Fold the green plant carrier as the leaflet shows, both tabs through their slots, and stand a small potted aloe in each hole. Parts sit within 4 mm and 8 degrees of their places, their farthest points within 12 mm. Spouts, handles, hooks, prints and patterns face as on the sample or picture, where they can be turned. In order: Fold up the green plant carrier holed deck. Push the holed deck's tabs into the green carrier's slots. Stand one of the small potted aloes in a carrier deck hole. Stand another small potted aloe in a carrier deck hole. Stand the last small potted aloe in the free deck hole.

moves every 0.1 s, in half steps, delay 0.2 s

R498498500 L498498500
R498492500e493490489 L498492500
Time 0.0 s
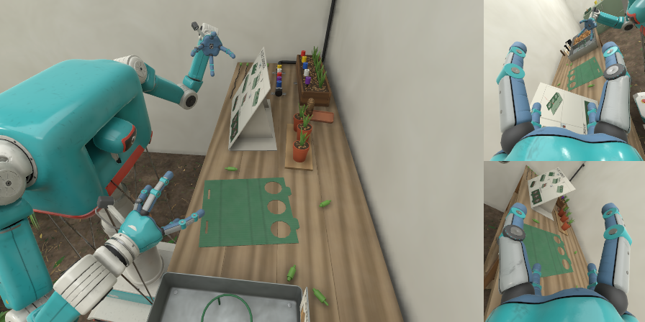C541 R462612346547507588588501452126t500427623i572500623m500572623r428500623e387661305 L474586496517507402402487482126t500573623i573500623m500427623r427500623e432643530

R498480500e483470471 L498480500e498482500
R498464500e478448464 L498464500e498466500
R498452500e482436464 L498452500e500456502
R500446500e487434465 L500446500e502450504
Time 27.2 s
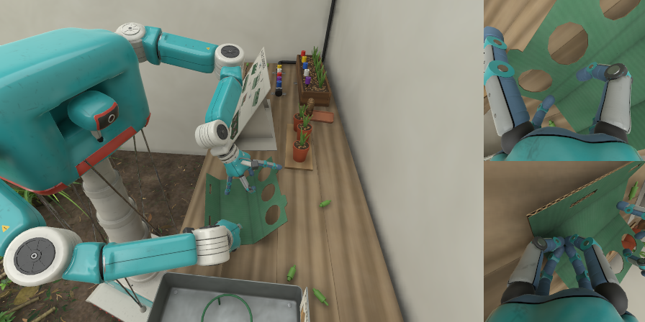C541 R492660358513576563580454538005t500492622i509500623m500510624r491500623e414607312 L508648395551586502505500400050t500531612i594500610m500468611r406500611e490580463

L522504501498500518500r498500498
L522506501498500518500r498500498
L522508501498500518500r498500498
L522510501500500519500
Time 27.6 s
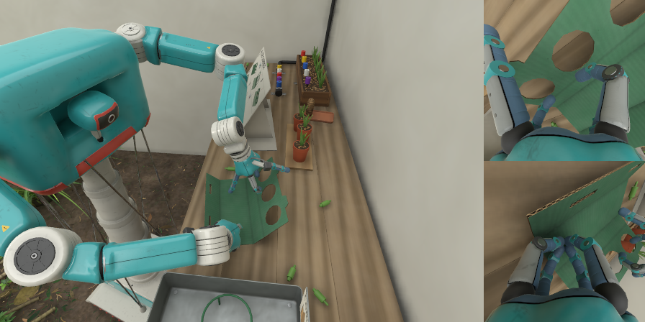C541 R492660358513576563580454538005t500491622i509500623m500510624r491500623e414607312 L512649395541591502505500400045t500529612i596500609m500471611r406500611e490580465

L519504500500500517500r498500498
L513496500498500513500
Rr487500505 L506482500499500509500
Rt500488506 L501464497500500506500r498500498
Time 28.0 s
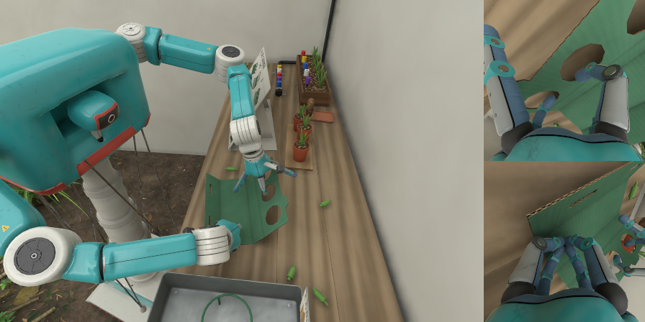C541 R492660358513576563580454538005t500491622i509500623m500510624r491500623e414607312 L516651396527596502505500400045t500529612i596500609m500471611r407500611e490581464

L507452491500500506500
L523446486500500513500r498500498
L537442479498500520500r498500498
L544438474500500523500r498500498
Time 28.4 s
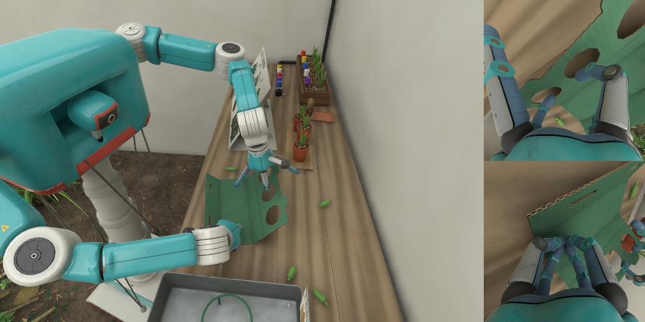C541 R492660358514576563580454538005t500492623i509500623m500510624r491500623e414607312 L518645395520598501505500400045t500529612i596500609m500471611r408500612e490578464

Rt500488504 L542444475499500522500
L533456480500500517500
L521474488500500511500r496500497
Rr488500504 L509488497
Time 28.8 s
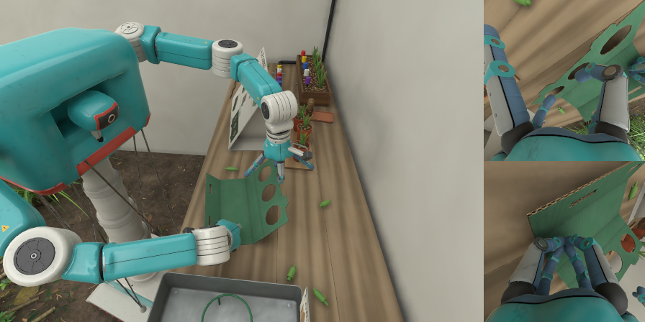C541 R492660358513576563580454538005t500492623i509500623m500510624r491500624e414607312 L526632390504600500505500400045t500529612i596500609m500471611r410500614e488573453

hold
Lr497500497
Lr497500497
Lr497500497
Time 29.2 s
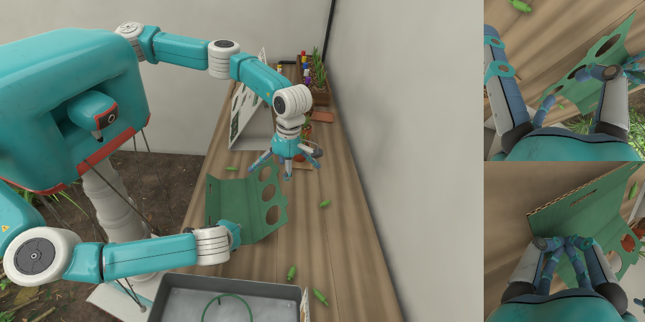C541 R492660358514576563580454538005t500491623i509500623m500510624r490500623e414607312 L528629388499600500505500400045t500529612i596500609m500471611r407500611e487571448

Rt500489504 Lr498500498
L500500500
R496516499 L500502500
Rr489500504 Lr498500498
Lr496500496
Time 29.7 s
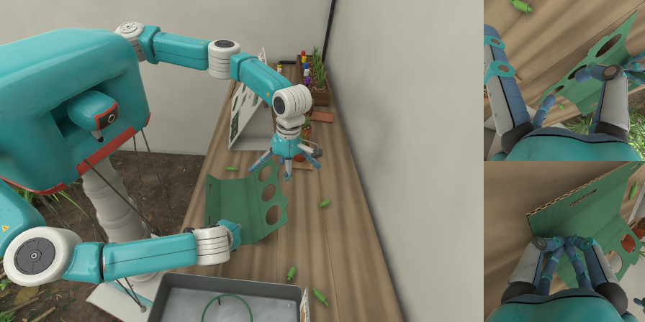C541 R492660358514576563580454538005t500491623i509500623m500510624r491500623e414607312 L528629389500600500505500400045t500529612i596500609m500471611r408500612e487571448

hold
Lr497500497
Rt500490504 Lt500505504i497500503m500495505r499500500
Lt500516511i490500508m500482512r507500505
Lt500532512i482500512m500466513r514500508
Lt500534508i480500512m500463507r517500509
Lt500526502i485500508r513500507
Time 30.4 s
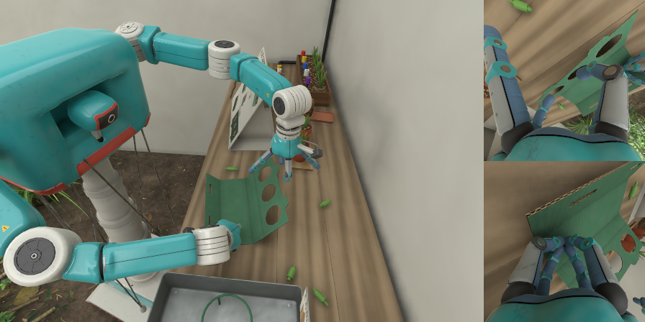C541 R492660358514576563580454538005t500491623i509500623m500510624r491500623e414607312 L528630389500600500505500400055t500534616i594500611m500465616r410500614e487572448

Lt500516499m500486499
Lm500495499
hold
Rr489500505 L502498499t500496499i495500500m500504499r505500500
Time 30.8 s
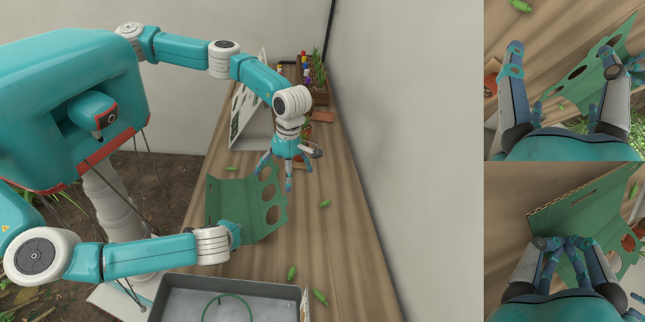C541 R492660358514576563580454538005t500491623i509500623m500510624r491500623e414607312 L528630389500600500505500400126t500569624i575500622m500429624r425500623e487572448

Rt500491504 L506500500498500501500t500488500i487500500m500511500r513500500
L511502500496500499500m500511500
L518506502491498499500t500490500i489500500m500511500r510500500
L522508503489498500500t500493500i489500500m500511500r510500500
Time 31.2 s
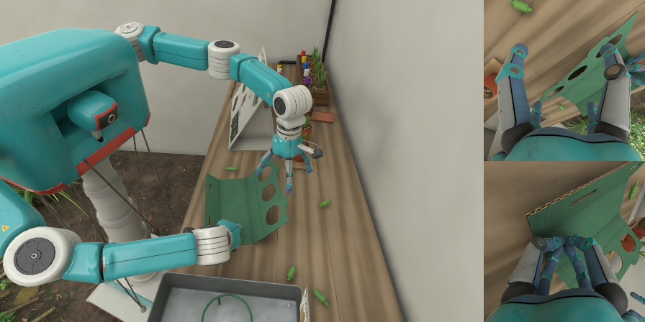C541 R492660358514576563580454538005t500491623i509500623m500510624r491500623e414607312 L529630388500600499505499400122t500568624i568500624m500432623r432500624e487572447

L524508502489498500500t500494500i488500500m500511500r511500500
Rr489500504 L523510500489498500500t500495500i489500500m500511500r510500500
L523510500489498500500t500495500i490500500m500510500r510500500
L526508501489498498500t500493500i495500500m500504500r504500500
